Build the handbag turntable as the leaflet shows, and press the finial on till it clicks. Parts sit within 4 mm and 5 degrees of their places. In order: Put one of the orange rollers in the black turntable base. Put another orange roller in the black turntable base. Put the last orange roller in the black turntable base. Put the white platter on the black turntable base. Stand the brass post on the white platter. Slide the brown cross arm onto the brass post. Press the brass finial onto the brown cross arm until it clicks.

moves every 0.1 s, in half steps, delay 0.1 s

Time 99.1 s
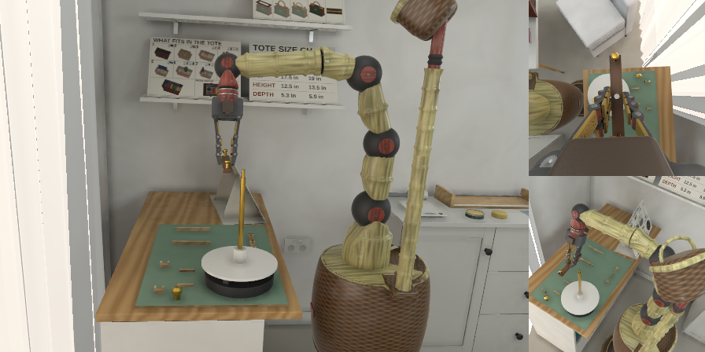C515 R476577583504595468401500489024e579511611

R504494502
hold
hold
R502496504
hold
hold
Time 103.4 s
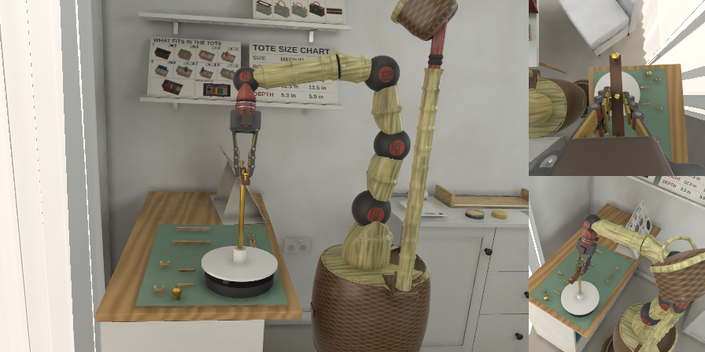C515 R489587586502594467401499489024e592510612

R502496502
hold
hold
hold
hold
hold
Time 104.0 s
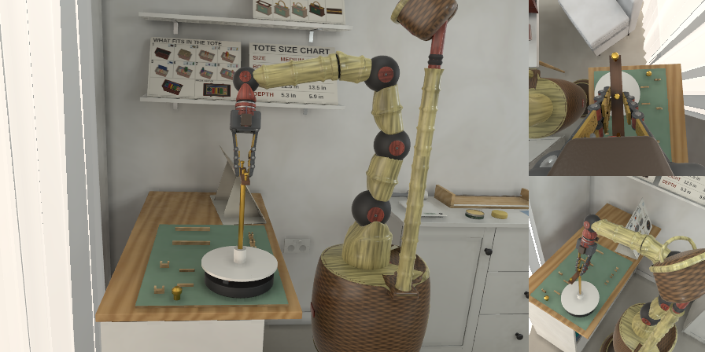C515 R489587586502594467401499489024e592510612

R502498502500500500520
hold
hold
hold
hold
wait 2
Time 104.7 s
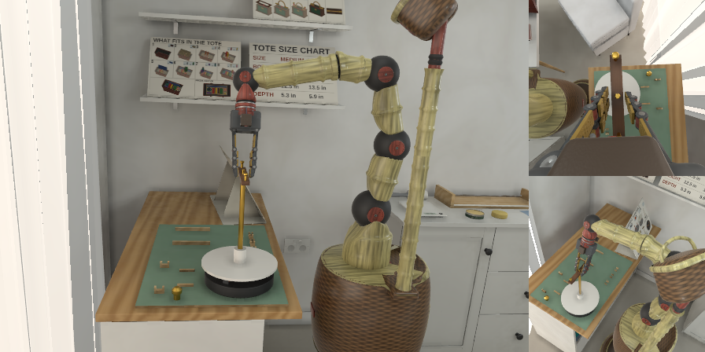C515 R489587586503594467401499489037e592510612

hold
hold
hold
R502482502
R502466502
R500452498
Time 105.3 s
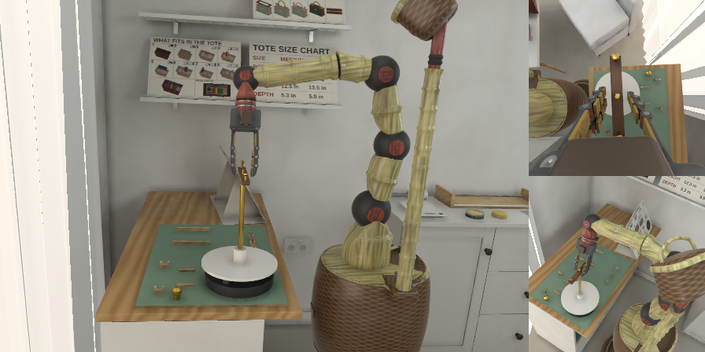C515 R489583586502594467401499489044e592510612

R494448494500500500505
R481456487
R469470478
R450484465
R435494452
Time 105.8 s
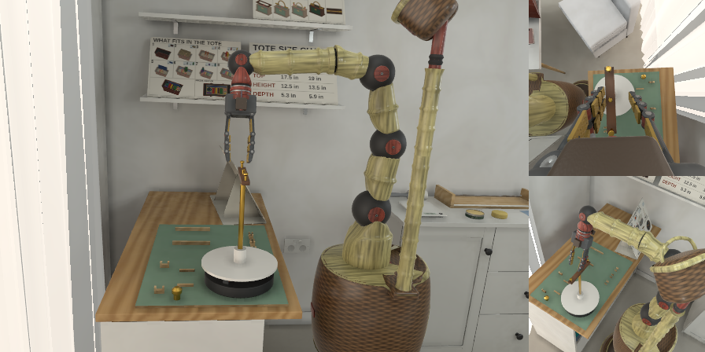C515 R484574582502594467401499489049e588510611

R419498441
R412498433
R413504435
R423514444
R438528455498500502500
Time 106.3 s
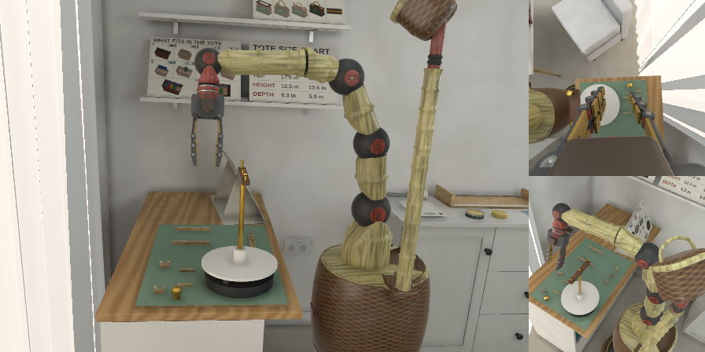C515 R461575565503595468401500489049e565514607

R452544465498498502500
R463564478
R473582486498498502500
R484600493498498502500
R488614497498496502500
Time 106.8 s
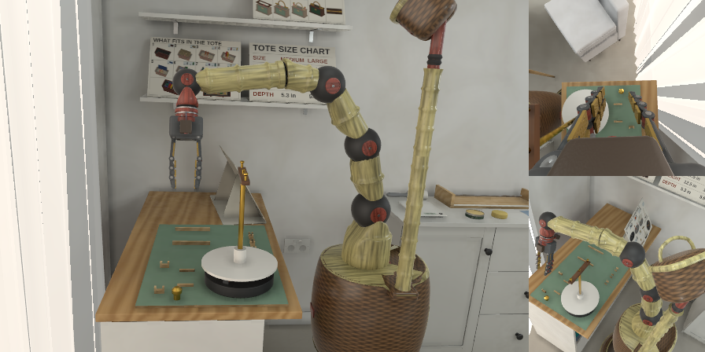C515 R449592557504594467401500487049e551520602

R490618499
R490620499498498502500
R492618500498496502500
R492620500
R492618500500498500500
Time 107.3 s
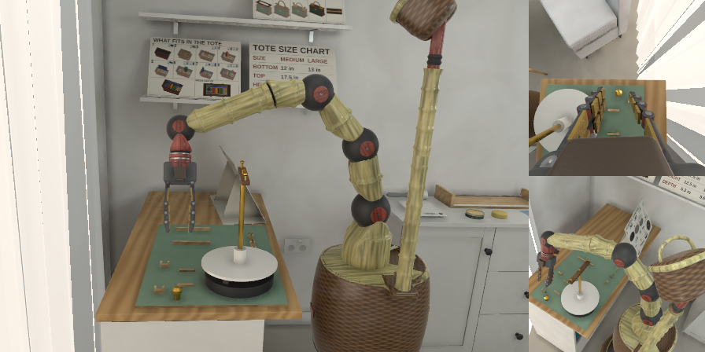C515 R446628556505594466401499483049e540528600

R496616502500498500500
R498604502
R500588504
R500564504
R502546504
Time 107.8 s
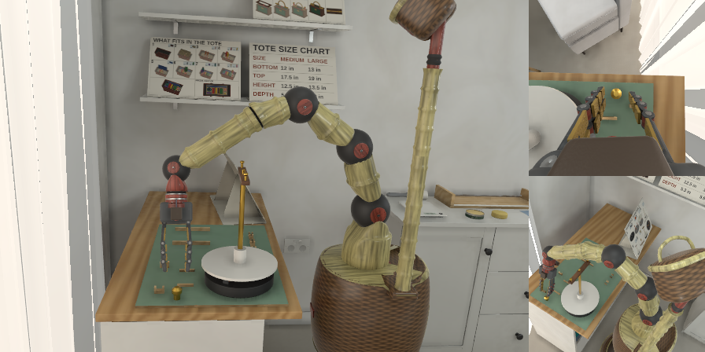C515 R445655556506594466402500482049e530537598

R502524502
R502510502
hold
hold
hold
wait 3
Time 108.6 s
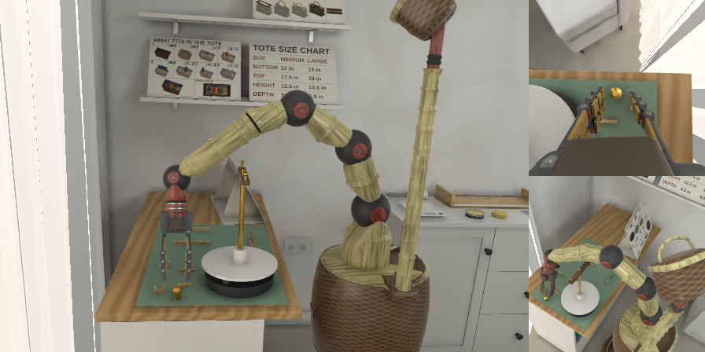C515 R445659556506594466402499482049e529538598

R506508496
R509520490500498500500
R508532492
R504532496
R504526500
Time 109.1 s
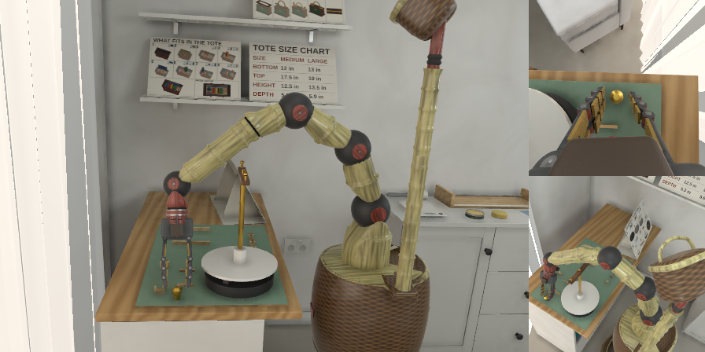C515 R446665554506594466402500481049e528540597

R502516500
R502506502
R502500502500500502500
hold
R502496502500500500471
